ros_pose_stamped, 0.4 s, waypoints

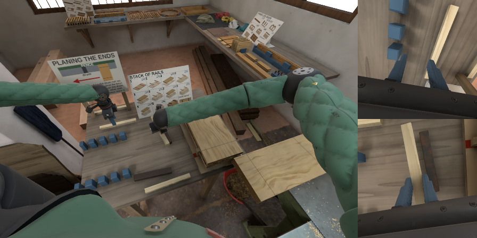R 591 271 912, 34 30 -89, 68 -74 1, 21. L 581 563 901, 0 0 -100, 83 56 0, 42. Base. Head 16 49. Camera 138 30 1580, 63 18 -76, 27 -96 0
right_pose: {position: {x: 0.5905, y: 0.2710, z: 0.9117}, orientation: {x: -0.906, y: -0.354, z: -0.219, w: 0.080}}
right_gripper: {position: 0.0208}
left_pose: {position: {x: 0.5815, y: 0.5625, z: 0.9009}, orientation: {x: 0.470, y: 0.883, z: -0.001, w: 0.001}}
left_gripper: {position: 0.0421}
base: {forward: 0.0000, left: 0.0000, turn_left: 0.000}
head: {pan: 0.278, tilt: 0.851}

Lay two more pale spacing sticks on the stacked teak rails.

right_pose: {position: {x: 0.6168, y: 0.1298, z: 0.9766}, orientation: {x: -0.969, y: -0.174, z: -0.177, w: -0.011}}
right_gripper: {position: 0.0001}
left_pose: {position: {x: 0.5983, y: 0.5729, z: 0.8562}, orientation: {x: 0.470, y: 0.883, z: -0.001, w: 0.002}}
head: {pan: 0.275, tilt: 0.849}
